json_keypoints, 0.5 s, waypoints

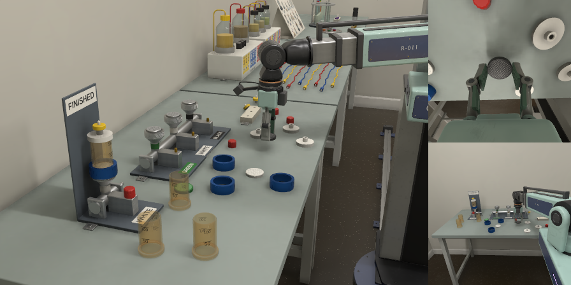R 241 -504 50, 0 0 -100, -100 1 0, 46. Base. Camera 1538 -229 560, -88 -30 -38, -32 95 0
{"arm": {"points": [241.5, -503.3, 170.0, 274.5, -504.0, 50.0, 208.4, -503.6, 50.0]}, "base": [0.0, 0.0, 0.000]}

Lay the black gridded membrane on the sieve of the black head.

{"arm": {"points": [217.0, -688.0, 260.2, 248.5, -688.6, 140.2, 185.7, -688.1, 140.2]}}
